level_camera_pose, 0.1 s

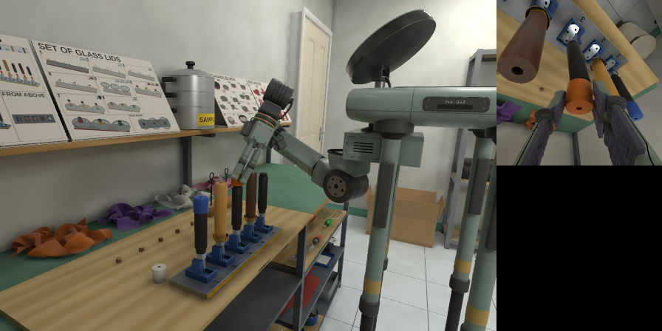R -20 182 796, -42 88 -22, 23 -14 -96, 34. Base. Camera 427, 1 19 98, 100 -3 0
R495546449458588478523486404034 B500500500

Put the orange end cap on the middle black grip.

R495546449460587472523480405001
